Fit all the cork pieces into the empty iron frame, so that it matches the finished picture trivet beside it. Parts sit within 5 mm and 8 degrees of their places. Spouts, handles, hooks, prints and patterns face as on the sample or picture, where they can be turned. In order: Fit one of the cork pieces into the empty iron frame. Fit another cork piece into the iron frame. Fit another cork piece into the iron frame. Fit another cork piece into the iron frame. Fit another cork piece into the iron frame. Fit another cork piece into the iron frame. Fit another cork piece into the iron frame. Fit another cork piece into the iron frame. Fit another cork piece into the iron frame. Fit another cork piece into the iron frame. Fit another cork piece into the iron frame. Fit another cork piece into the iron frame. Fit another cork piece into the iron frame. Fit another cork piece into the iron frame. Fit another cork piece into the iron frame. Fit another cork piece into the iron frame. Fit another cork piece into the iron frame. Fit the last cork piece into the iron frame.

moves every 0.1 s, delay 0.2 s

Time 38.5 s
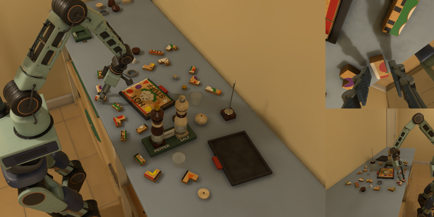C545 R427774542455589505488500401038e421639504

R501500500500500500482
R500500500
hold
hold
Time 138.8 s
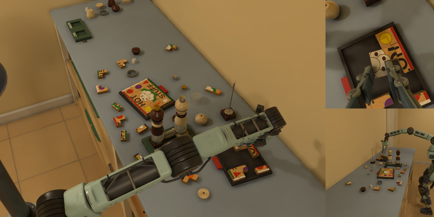C545 R581760453490591541598501521025e512681382

R502512497502494500500
R501509499501496499500
R501504499
R500501499500499500500
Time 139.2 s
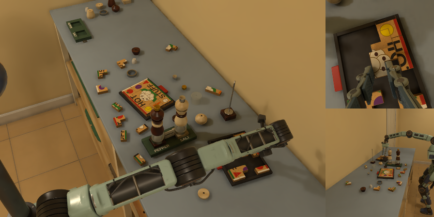C545 R582766451487590542595500531025e514690382

hold
hold
R500500501
hold
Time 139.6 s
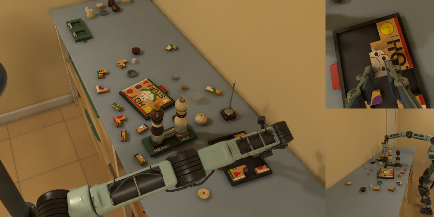C545 R582766451486590542595500531025e514690382

R500502500
R501503500
R501505500
R501506501
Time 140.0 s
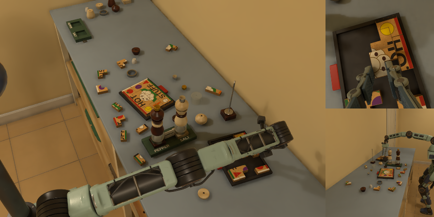C545 R582767451486590542595500531025e514691382

R500506501
R500505501
R500505501
R500505501
